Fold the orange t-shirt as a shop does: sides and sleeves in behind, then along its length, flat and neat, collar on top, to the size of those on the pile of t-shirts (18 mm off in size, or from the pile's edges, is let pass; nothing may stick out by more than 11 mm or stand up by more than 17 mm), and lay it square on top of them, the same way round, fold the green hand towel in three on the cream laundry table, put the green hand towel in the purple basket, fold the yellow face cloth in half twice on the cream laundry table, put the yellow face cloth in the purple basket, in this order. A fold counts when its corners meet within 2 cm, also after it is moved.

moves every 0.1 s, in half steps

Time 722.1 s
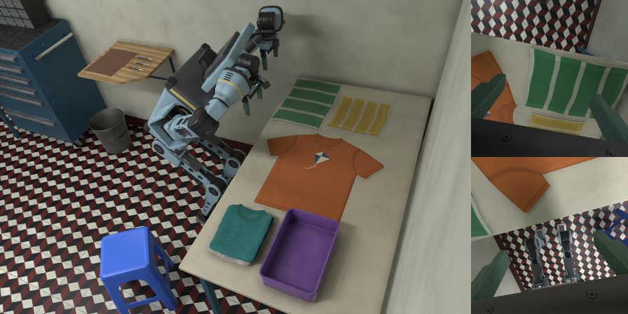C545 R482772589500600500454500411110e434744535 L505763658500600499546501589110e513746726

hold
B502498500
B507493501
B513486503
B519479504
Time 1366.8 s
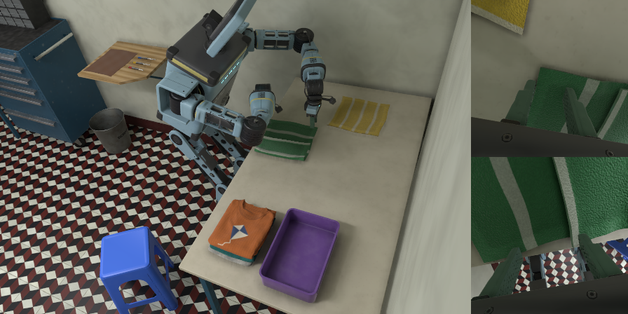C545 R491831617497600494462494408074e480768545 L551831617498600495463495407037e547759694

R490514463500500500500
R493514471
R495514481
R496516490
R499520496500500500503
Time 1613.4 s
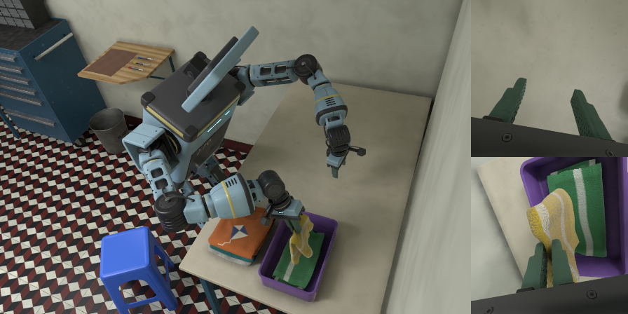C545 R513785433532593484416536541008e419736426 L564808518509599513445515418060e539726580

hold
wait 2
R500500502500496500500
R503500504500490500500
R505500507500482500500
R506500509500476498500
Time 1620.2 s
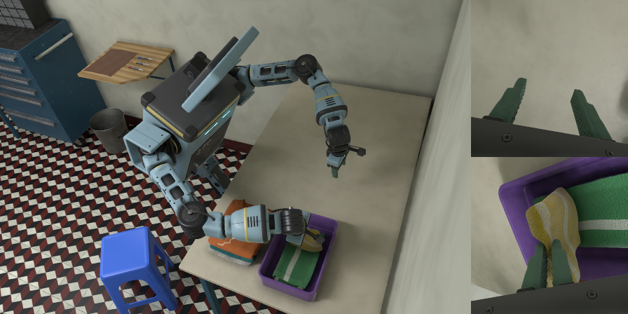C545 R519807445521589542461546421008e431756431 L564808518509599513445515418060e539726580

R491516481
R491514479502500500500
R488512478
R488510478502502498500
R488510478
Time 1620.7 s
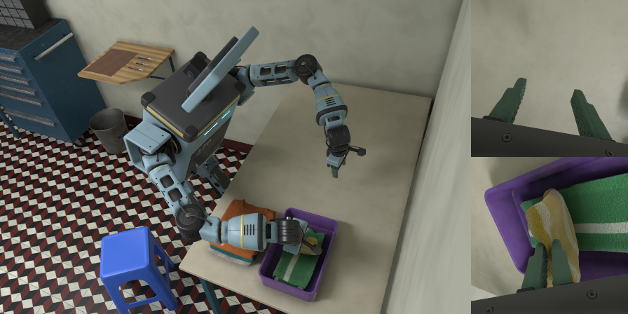C545 R516810440522588542460547422008e428758430 L564808518509599513445515418060e539726580

R488510478
R488510478502500500500
R488512478
R489514480500502500500
R491514479
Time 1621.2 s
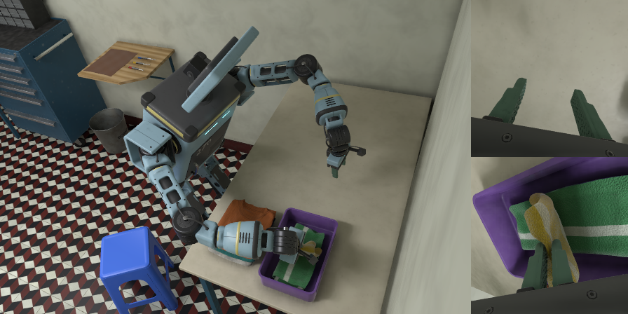C545 R513814434522588543459548423008e426760429 L564808518509599513445515418060e539726580

R491516481
R491518481
R493518483500502498500
R493516485
R494512489
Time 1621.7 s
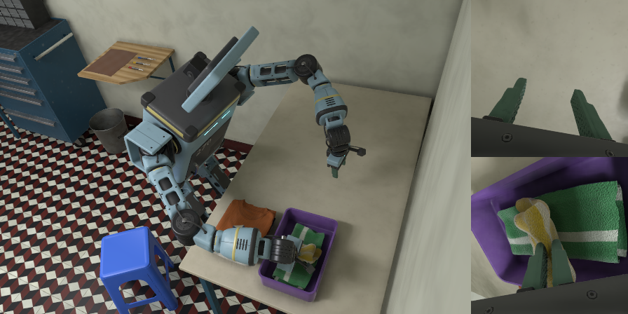C545 R511818429523588542458548423008e425762429 L564808518509599513445515418060e539726580

R496508490
hold
hold
hold
hold
R500500500502500500500
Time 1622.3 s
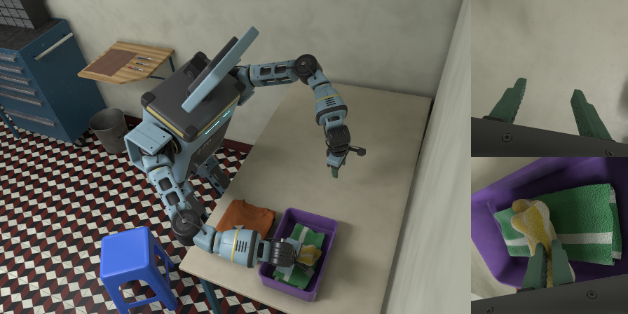C545 R511819427524588542458548423008e424762429 L564808518509599513445515418060e539726580

hold
R500502500
R500504498500500500500
R497508494
R497510492500502500500
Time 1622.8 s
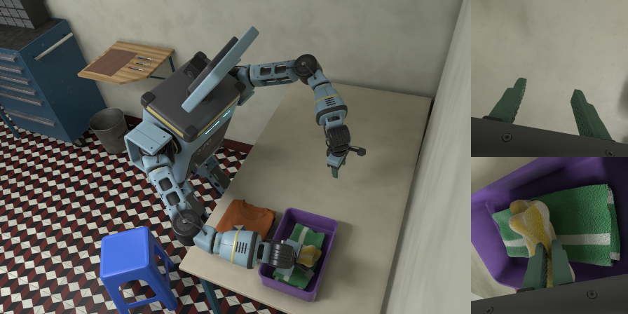C545 R510820427523587542457548424008e425763429 L564808518509599513445515418060e539726580

R496512490498502500500
R494514489498502500500
R494518491
R496518490500502500500
R497518492498504500500
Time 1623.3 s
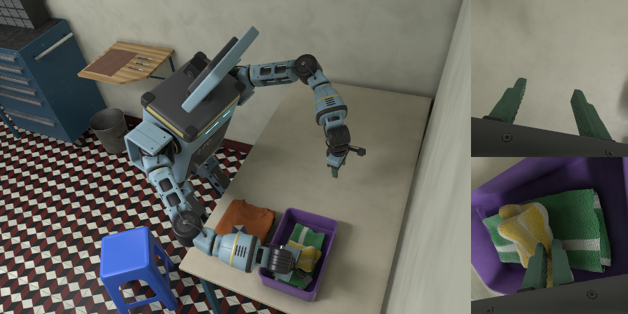C545 R509825424524588541455547424008e424765429 L564808518509599513445515418060e539726580

R497518492
R497520494498502502500
R497518494498502502500
R497516496
R499512496498502500500
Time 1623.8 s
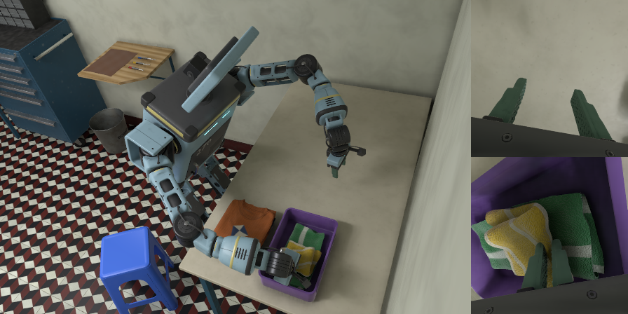C545 R508830423524589539454546424008e424766430 L564808518509599513445515418060e539726580

R500508498
hold
hold
hold
R497502496493502505512
R495504493484504511528
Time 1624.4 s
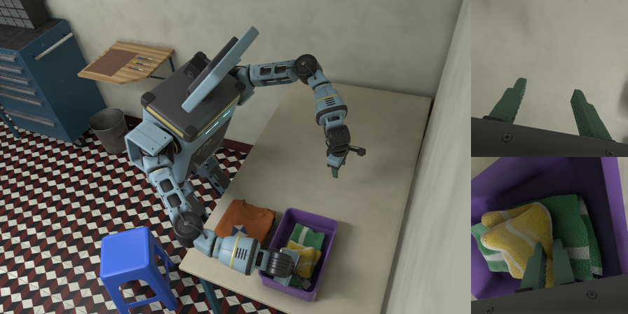C545 R508831422523590536452543423018e424766430 L564808518509599513445515418060e539726580

R492500489478506516500
R492498487476506516508e508470497
R495488493480504513500e508470497
R496476499486504510500
R496476503491504508500
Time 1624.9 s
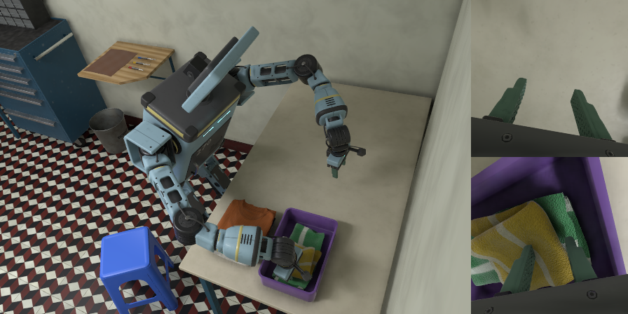C545 R506828420512598518445522420041e425760429 L564808518509599513445515418060e539726580

R498478502
R499478504496500503500
R499472506494500503500
R498472512495502505500
R496478515495502505500
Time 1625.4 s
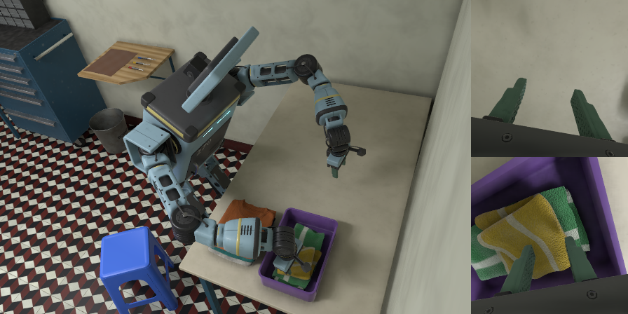C545 R506822421510599514443517420041e425756428 L564808518509599513445515418060e539726580

R499482518495502505500
R502488522495500505500
R507490529494500503500
R508492535496500503500
R506494537496500503500
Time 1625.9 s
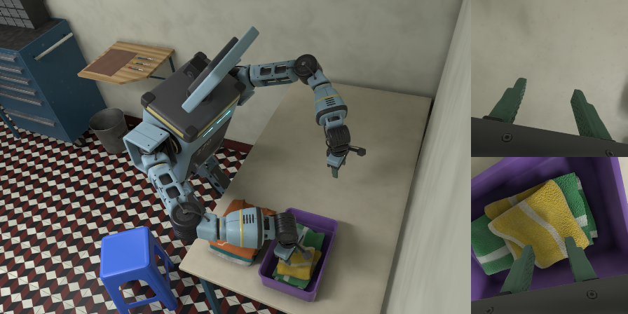C545 R507818429506599508442510419041e426753428 L564808518509599513445515418060e539726580

R506496536496500503500
R504498534496500503500
R501504530497500505500
R498512525497500505500
R497516521496500503500
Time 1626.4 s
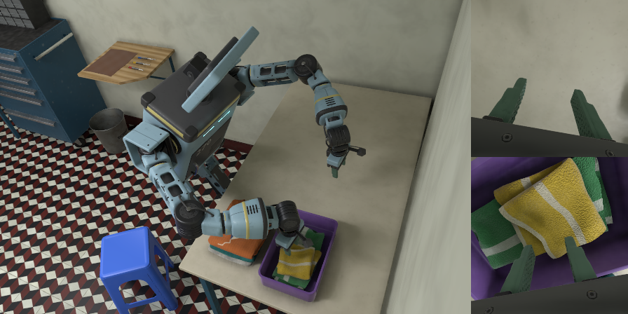C545 R507818437503600504441505419041e429752429 L564808518509599513445515418060e539726580

R496516515
R496514511498500500500
hold
R498504502
hold
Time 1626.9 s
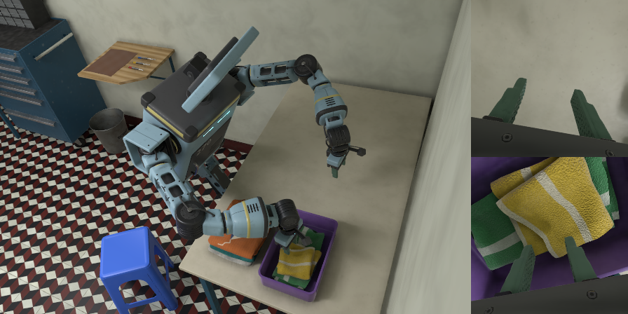C545 R506821440502600503441504419041e429753430 L564808518509599513445515418060e539726580

hold
R496506501502492500500
R490514502504484499500
R488518502504480497500
R490518502504480497500
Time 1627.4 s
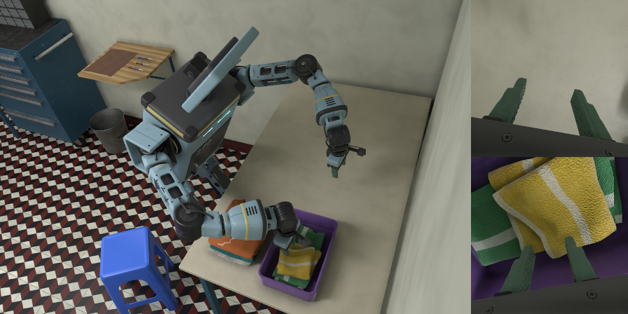C545 R505824440503600505450506414041e427755429 L564808518509599513445515418060e539726580

R492518501504480497500
R494518503504480497500
R496512503502488500500
hold
hold
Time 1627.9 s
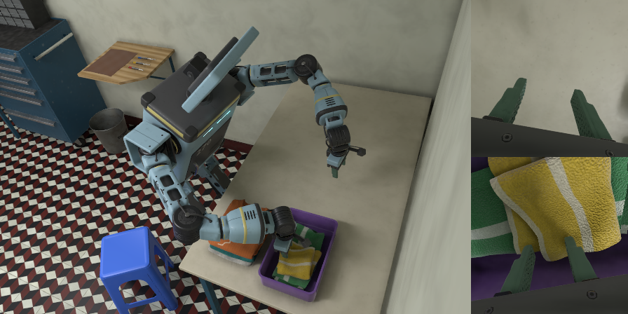C545 R503827441503600508461508408041e426757428 L564808518509599513445515418060e539726580

hold
R500504500
R500510500
R500512500
R500512500
R500512500
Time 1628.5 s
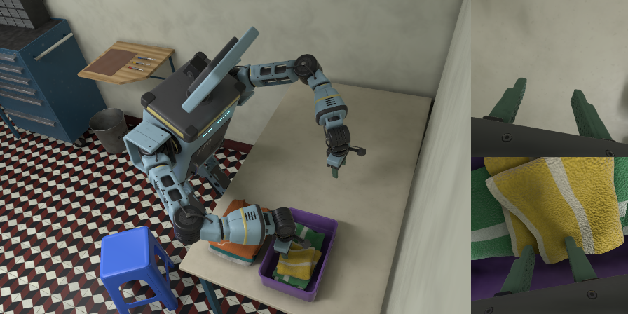C545 R503829441503600508461508408041e426758429 L564808518509599513445515418060e539726580

R500512500
R500508500
hold
hold
R500504498
R500506498500500500493
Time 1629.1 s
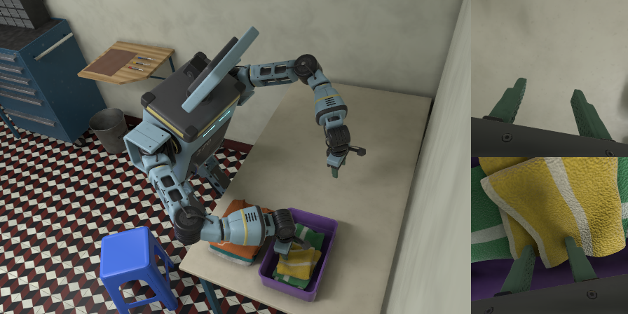C545 R503831441503600508461508408040e426759429 L564808518509599513445515418060e539726580

R499504496
R499502496500500500492
R497502494
R497502494502500500494
R497502492
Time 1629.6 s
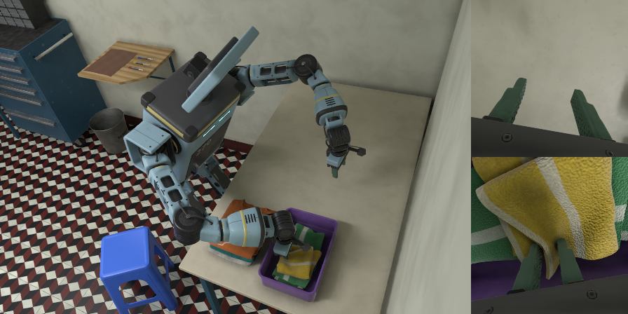C545 R503832439503600508461509408022e425759429 L564808518509599513445515418060e539726580

R497502494
R497502496
R500502498
hold
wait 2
R500502502498500500505
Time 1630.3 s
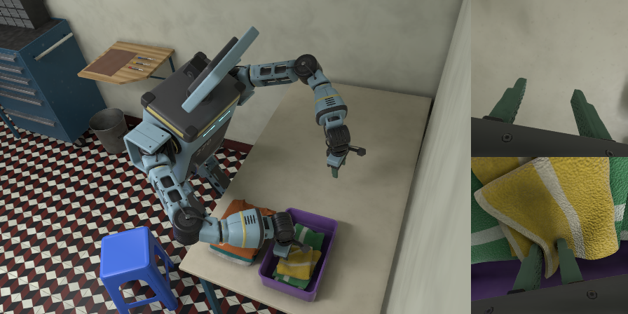C545 R503832439503600508461509408022e425760428 L564808518509599513445515418060e539726580

R501502504498500500510
R503500504
R503500504
R502500502490500504500
R500498502479500509500
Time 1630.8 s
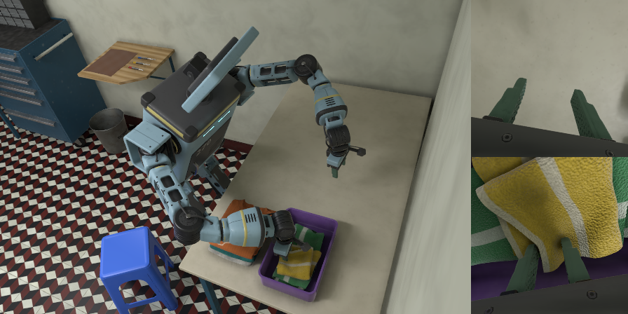C545 R503832439502600505461505408031e426759429 L563808517509599513445515418060e539726580

R500496502475500510500
R500496500477500510500
R500496500485500507500
hold
hold
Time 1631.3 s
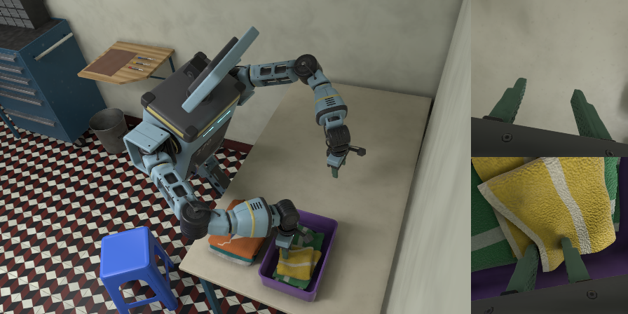C545 R503831440495599488461487409032e431756431 L564808518509599513445515418060e539726580

hold
R500502500513500496500
R500504500525500490500e473506486
R500504498528500487500
R500502498526500488500
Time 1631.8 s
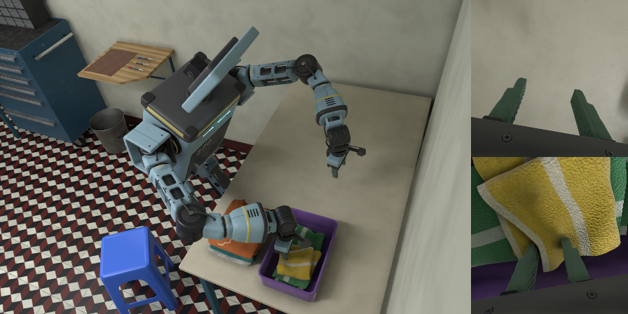C545 R503831440501600503461503408031e427758429 L564808518509599513445515418060e539726580

R500500500526500488500
R500498500525500490500
R500498498515500493500
R500500500
hold
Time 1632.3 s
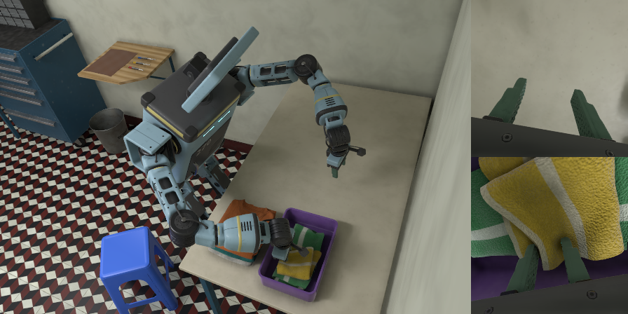C545 R503831439508598519462521410031e422761427 L564808518509599513445515418060e539726580

hold
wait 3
R500502502
hold
hold
hold
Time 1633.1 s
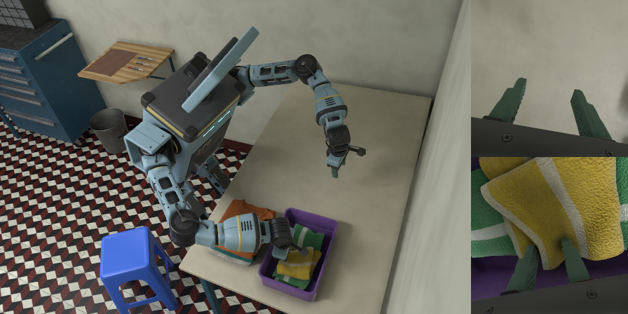C545 R503831440508598519462521410032e422761427 L564808518509599513445515418060e539726580

R502500500513500494500
R500498498525500490494
R497498494523500490500
R499500494515500493500
R500502498508500497500
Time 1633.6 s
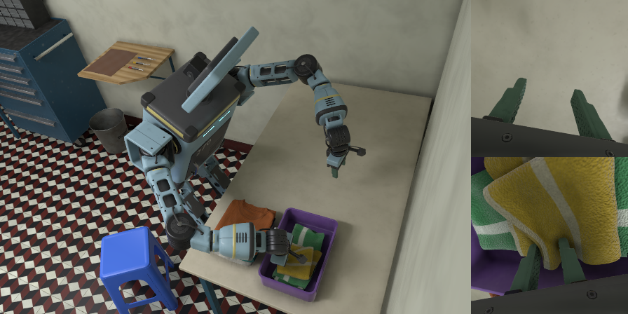C545 R503831439514593534464537414025e419764426 L564808518509599513445515418060e539726580

hold
hold
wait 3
R499502496500500500494
R497502494500500500490
R497504494
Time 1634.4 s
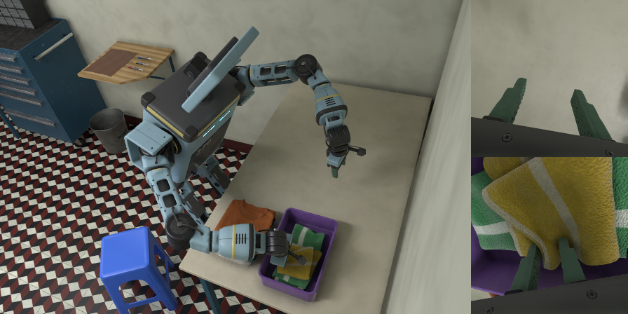C545 R502831438515593534464537415025e418764426 L564808518509599513445515418060e539726580

R497504494
hold
hold
R500500502502500500497
hold
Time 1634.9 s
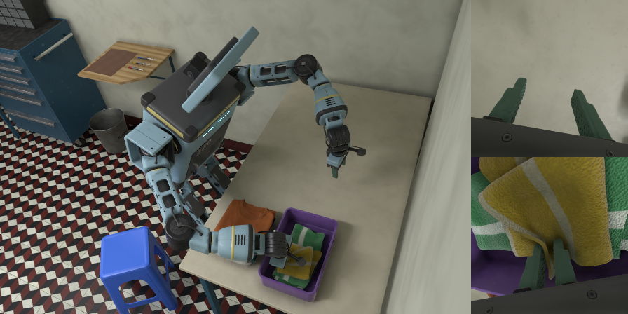C545 R502831437515593535464537415013e418764426 L564808518509599513445515418060e539726580

R500502500500500500500
hold
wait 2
R500500498500500500496
R499500496500500500494
R499502494500500500494
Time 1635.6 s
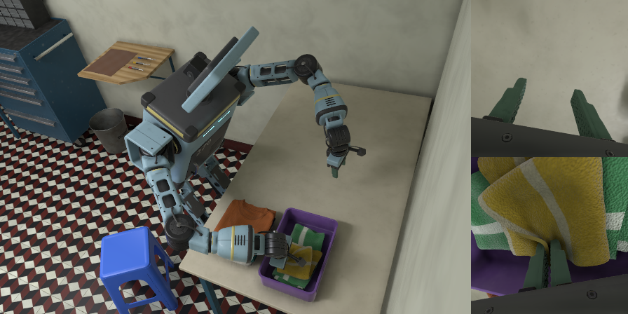C545 R502831437515593534464537415005e418764426 L564808518509599513445515418060e539726580

R499502496
hold
hold
R500498498498500500490
R500496498
R500494498496502503500
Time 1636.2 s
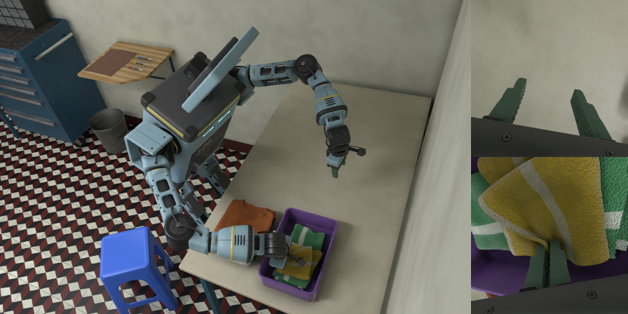C545 R502831436514593534464537414005e418764426 L564808518509599513445515418060e539726580

R500492500492502503500
R500492502492502503500
R500492500492502503500
R502494500493504505500
R504494501491504506500
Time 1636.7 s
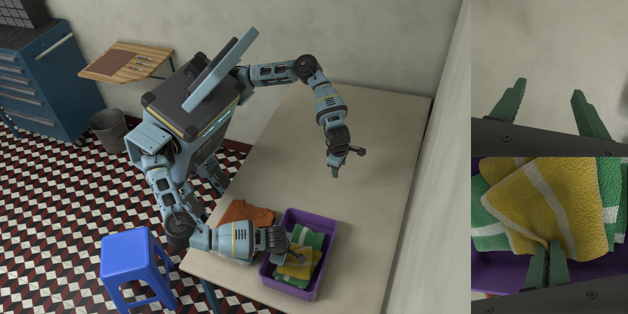C545 R502829436512596527461530413005e419761426 L564808518509599513445515418060e539726580

R507496503491506506500
R507496503490508504500
R507498503490508504500
R509498505491508506500
R509500505491508506500
